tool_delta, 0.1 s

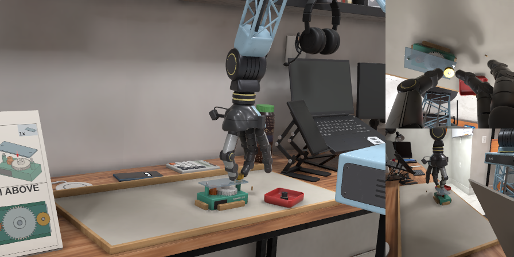R 140 320 1302, 1 100 1, 64 -1 77, 28, tips 0 -27 175, 30 94 176, 0 24 177, -30 94 176. Base. Camera 422, 1 16 99, 100 -5 0

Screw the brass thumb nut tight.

R500500501500500475502t500499500i500518491m500502500r500516492 B500500500
